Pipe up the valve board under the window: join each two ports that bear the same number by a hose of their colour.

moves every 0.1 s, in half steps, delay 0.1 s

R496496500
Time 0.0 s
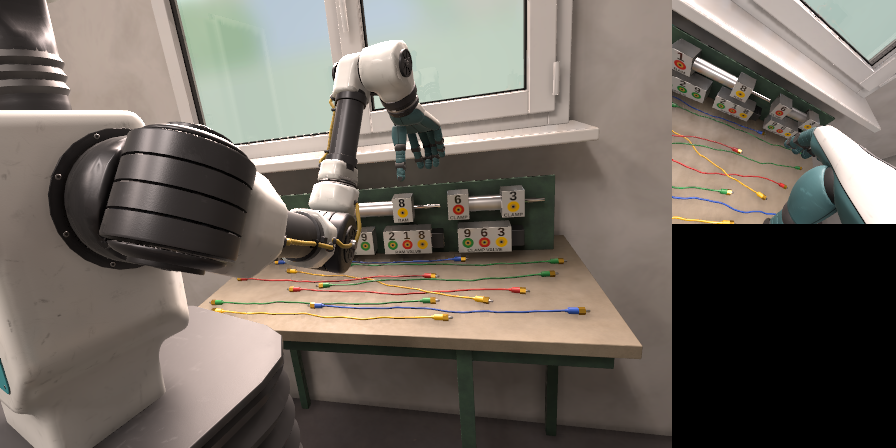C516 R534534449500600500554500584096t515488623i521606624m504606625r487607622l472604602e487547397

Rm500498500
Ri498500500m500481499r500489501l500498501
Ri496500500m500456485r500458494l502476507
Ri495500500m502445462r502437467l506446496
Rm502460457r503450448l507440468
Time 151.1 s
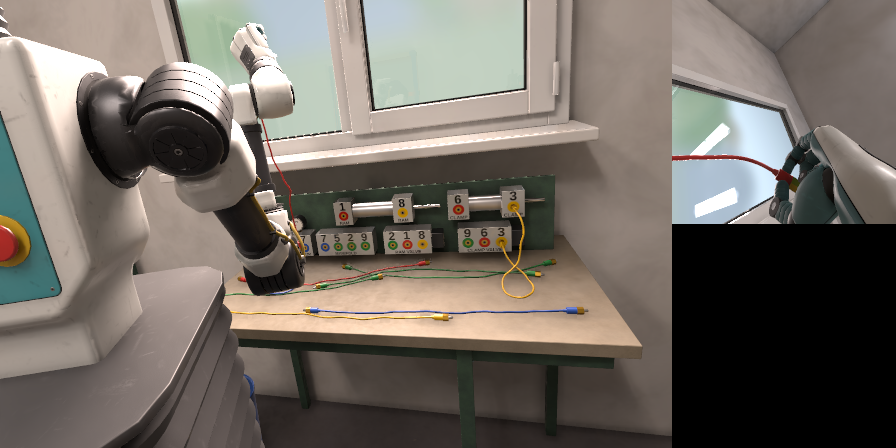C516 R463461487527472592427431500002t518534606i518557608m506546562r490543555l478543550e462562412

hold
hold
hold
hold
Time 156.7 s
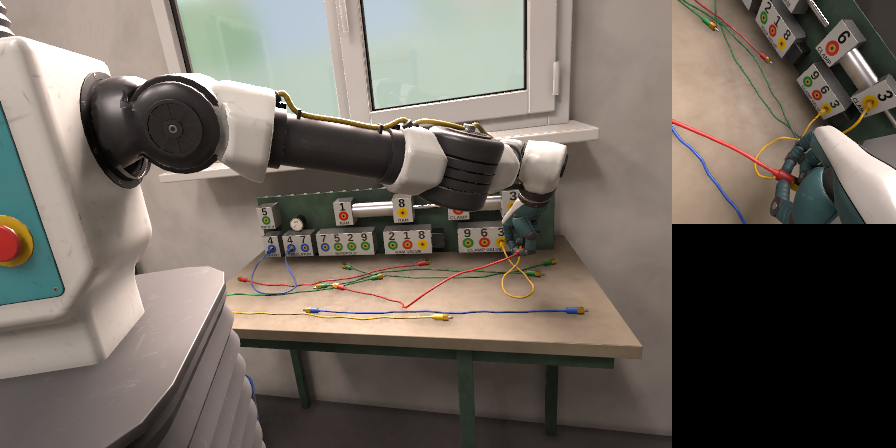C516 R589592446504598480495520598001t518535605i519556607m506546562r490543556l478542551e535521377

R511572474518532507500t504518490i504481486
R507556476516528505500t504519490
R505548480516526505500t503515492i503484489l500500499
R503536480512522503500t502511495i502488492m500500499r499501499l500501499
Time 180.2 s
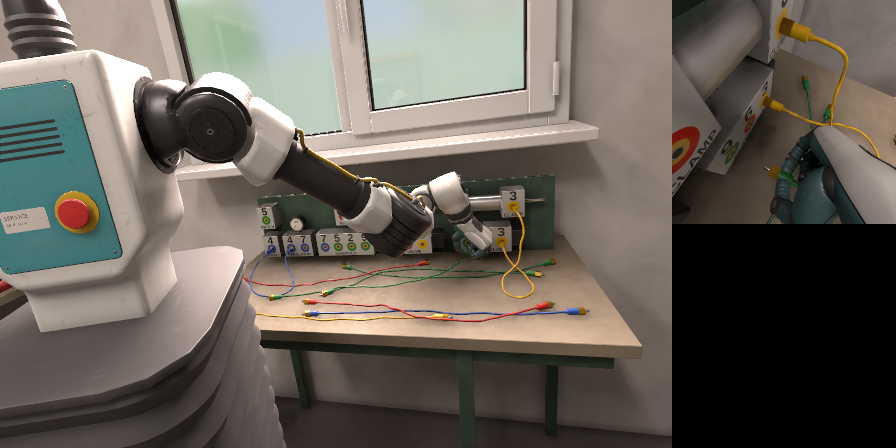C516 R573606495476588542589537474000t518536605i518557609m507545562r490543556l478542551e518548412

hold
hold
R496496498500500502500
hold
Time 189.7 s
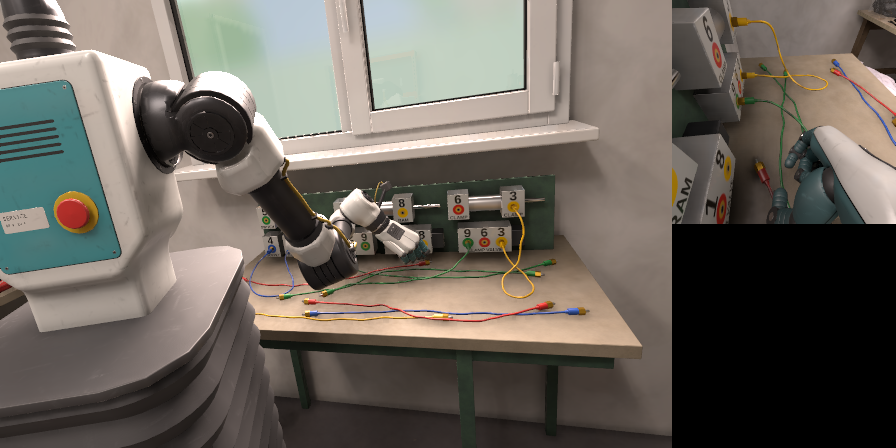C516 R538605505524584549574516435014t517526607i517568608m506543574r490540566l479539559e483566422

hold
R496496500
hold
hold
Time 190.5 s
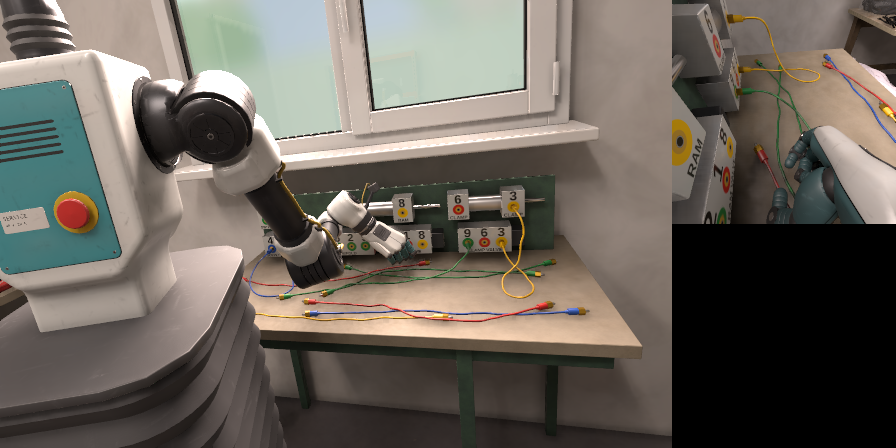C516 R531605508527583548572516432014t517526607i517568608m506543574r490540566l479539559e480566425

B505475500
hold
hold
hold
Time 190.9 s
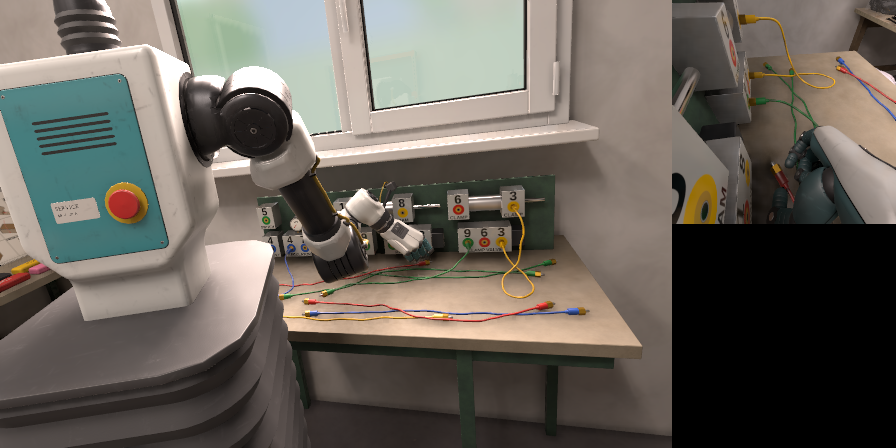C516 R543607511526584548572516432014t517526607i517568608m506543574r490540566l479539559e490566427

hold
hold
hold
hold
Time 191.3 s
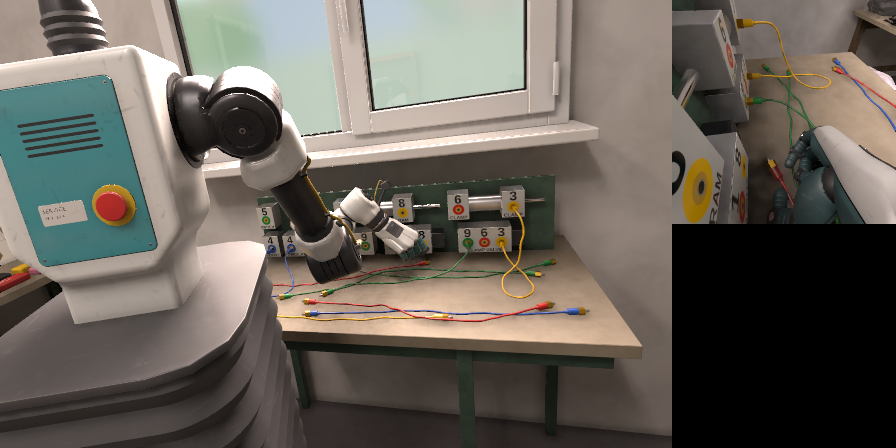C516 R540605510527583548572516433014t517526607i517568608m506543574r490540566l479539559e489566427

hold
hold
hold
hold
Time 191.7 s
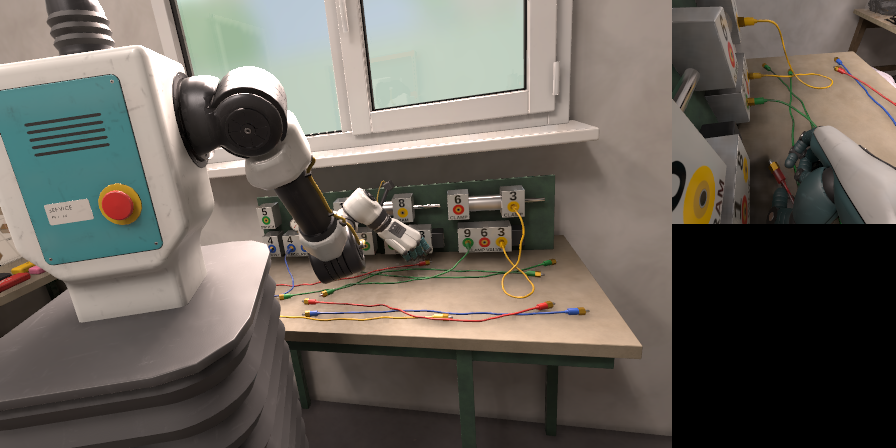C516 R541606511527583548572516432014t517526607i517568608m506543574r490540566l479539559e489566427

R508506498t500497500i500502500
R516518501
R524528501500498498500
R524532501
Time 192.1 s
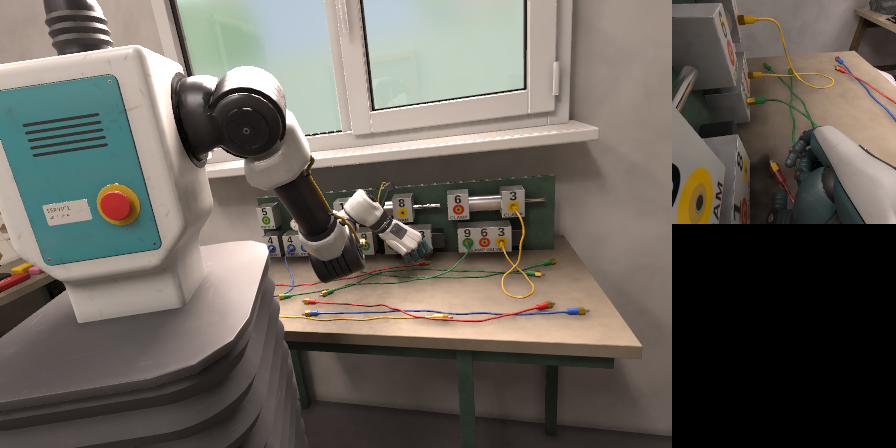C516 R542607511527583548572516433016t517525607i517569608m506544574r490540566l479539559e490565427

R518532499
R508526498502500498500
R502518498
R498512498
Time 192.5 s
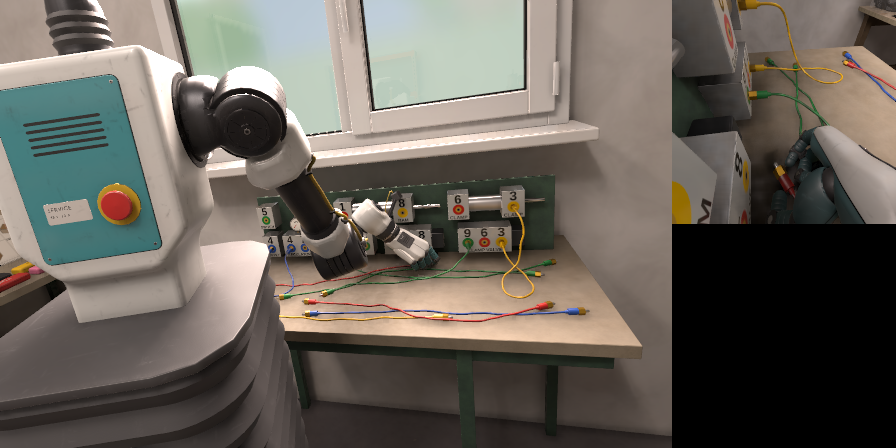C516 R546615511527583549573515433018t517524607i517570608m506544574r490540566l479539559e491565428

hold
hold
Rt500505500i500495500
hold
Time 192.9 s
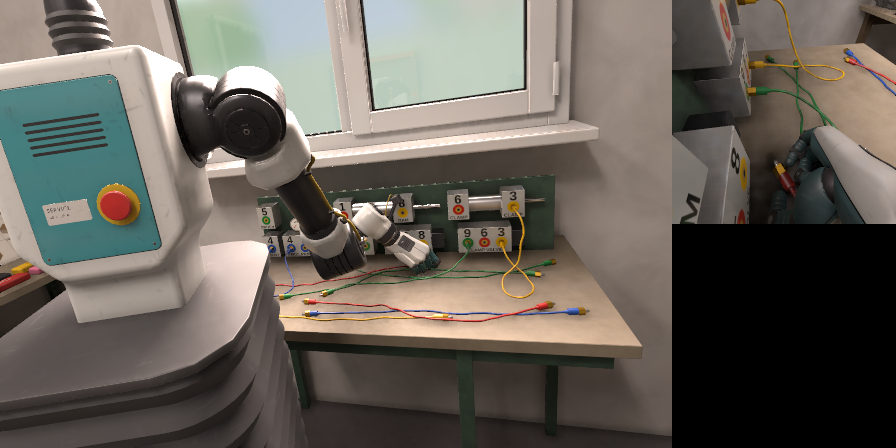C516 R546616511528583549573515433018t517524607i517569608m506544574r490540566l479539559e490565429

Ri500495500
Rt501502499i501495500
Rt501502500i501495500
Rt500502500i500495500
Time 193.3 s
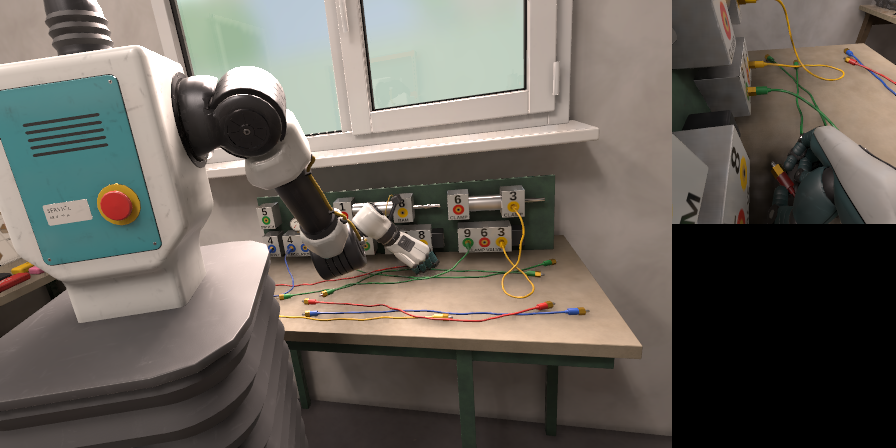C516 R546616511527583549573515433010t517529607i518564608m506544574r490540566l479539559e490565429

Rt500503500i500495500
Rt500500499i500497500
Rt501508496i502492495m500500499r500500499l500500499
Rt502517492i504484490m500500497r500500497l500500497
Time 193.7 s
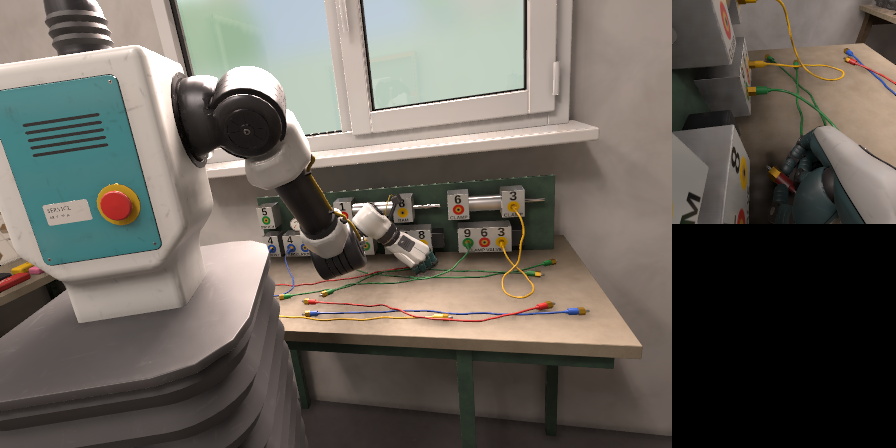C516 R546616511527583549573515433006t518530607i518559609m506544574r490540566l479539559e490565429

Rt503523488i505480486
Rm500500497r500500497l501501497
Rt503522486i505480486m500500497r500500497
Rt502521487i504481487m500500497l501501498
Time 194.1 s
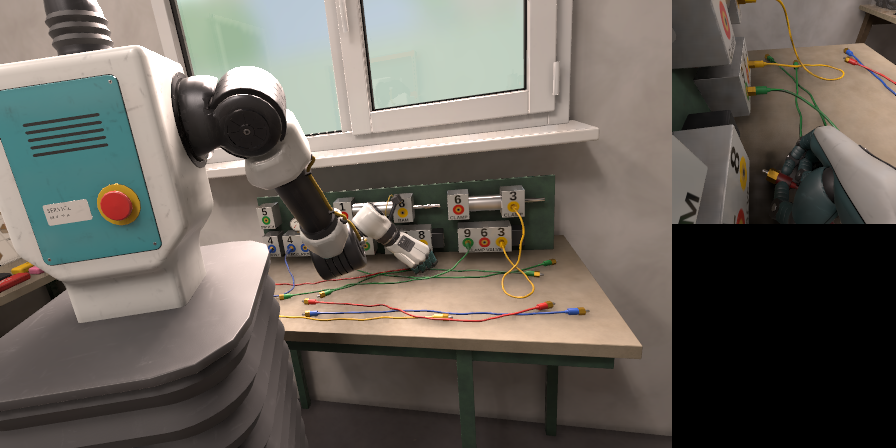C516 R546616511527583549573515433002t518533607i519557607m506544571r490540563l479540556e490565429

Rt502517490i504484490m500500497r500500497l500500498
Rt501512493i502487493m500500497l500500498
R500498498498496500500t502515491i504484491m500500497r500501497l500500498
R500498496494490498500t502518489i503482488m500500497l500501498
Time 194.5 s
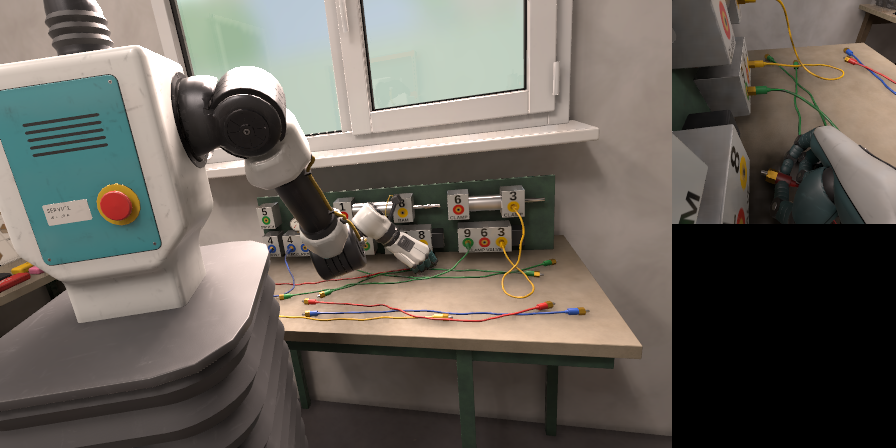C516 R546616511527583549573515433001t518534607i522557609m506544567r490540559l479540553e490565429

R500498494490484496500t502516491i501484490m500500497r500501498l500501498
R498498494488478493500t502518489i504482488m500501498r500501498
R498498492486474493500t502520487i504480486m500501498l500501499
R498498490484472493500t502522485i505479484r500502499
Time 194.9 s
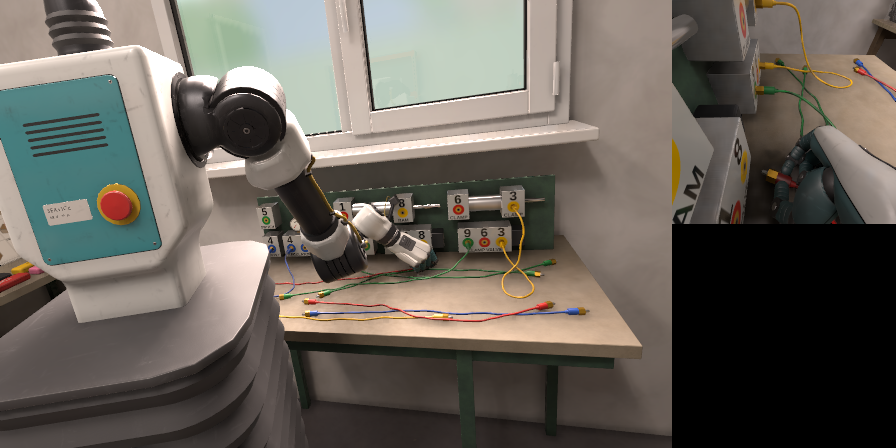C516 R546616511524585546581509441002t518534607i518556609m506544563r490541556l478541551e491566427

R500498490484474493500t502523485i505478483
R500498492486480493500
R500498494490486496500
hold
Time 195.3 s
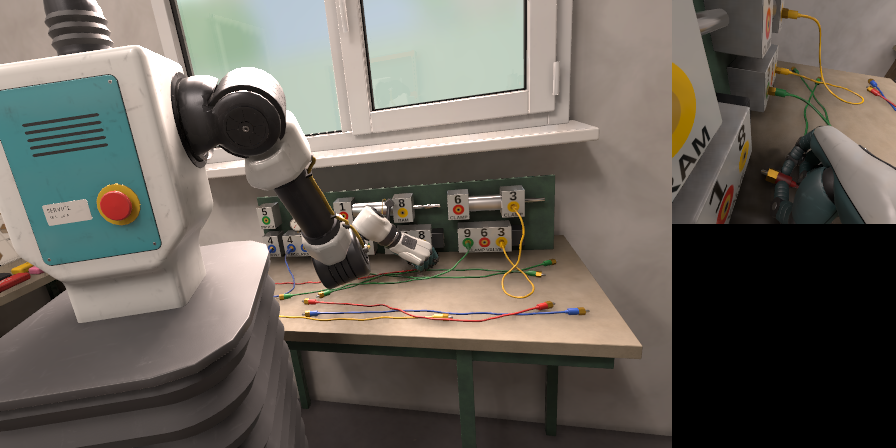C516 R546616509521589541589501454001t518534607i518556609m506545562r490543556l478542551e491567424

hold
hold
Rt502515492i503486491
R498500498t500503499i500497499
R498502498t500498500i500502500
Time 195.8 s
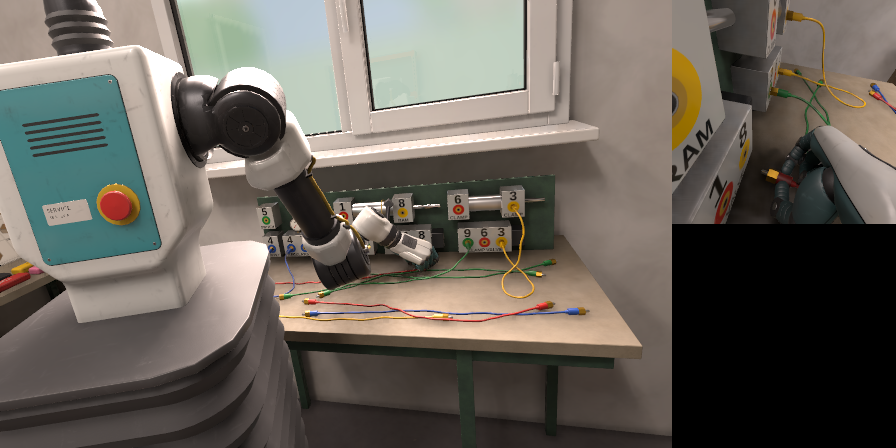C516 R546616509520589541590500456001t517534607i518556609m506545562r490543556l478542551e492567423

R496504498t500496500i500504500
R496506500498500502500t500493500i499509499m500499502r500499501l500499501
R496504500t500493500i499508499m500499506r500499502l500500503
Rt499494500m500498507r500498506l500499504
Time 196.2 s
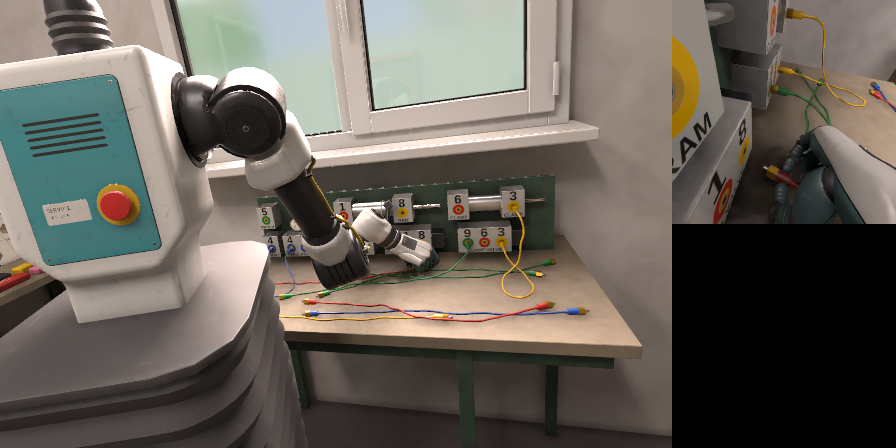C516 R546617509520589540590500456007t518531606i518560608m506545563r490543556l478542551e491567423

Ri499504500m500499507r500499504l501498506
Rt499502500i500498500m500500506r500499507l501498506
Rt500510498i501491497m500501502r500500503l501499502
Rt501518493i503483492m500501498r500500499l501500498
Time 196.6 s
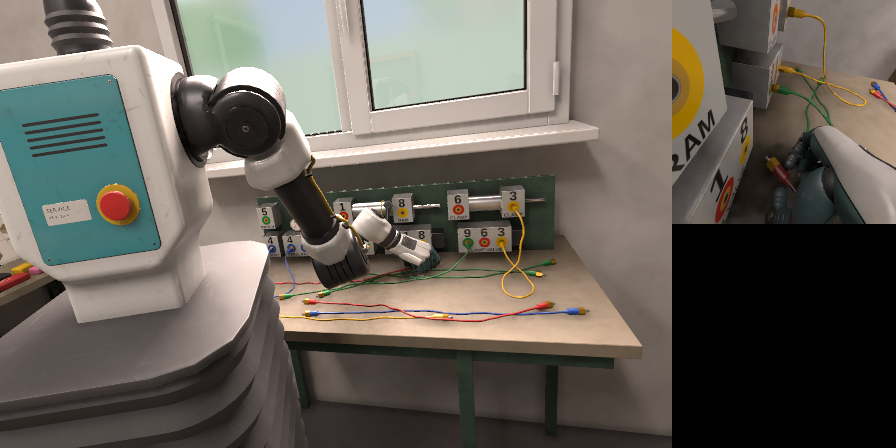C516 R545618509519590540590500456013t518526606i518565607m506543572r490541562l478540558e491567424

Rt502522490i504481489m500500497
Rt502516493i503487493m500500497r500500497
Rt501513495i502489496m500500497r500500497l500500498
Rt500508497i501493498m500500497l500500498
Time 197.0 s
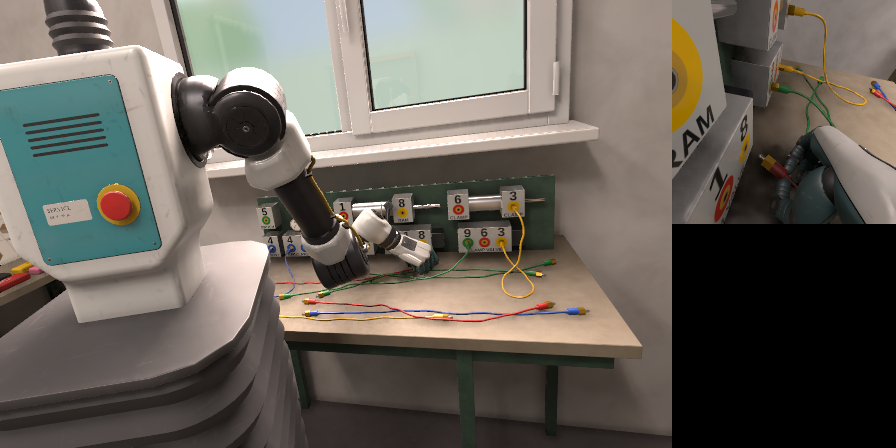C516 R545618509519590540590500456000t519538603i519555603m507543569r490541561l479540556e491567424

Rt500504499i501495500m500500497r500501497l500501498
Rt500505498i501494499m500500497l500501498
Ri501493498m500500497r499501498l500501498
R498496498t501511495i502489495m500501498r499501498l500501498
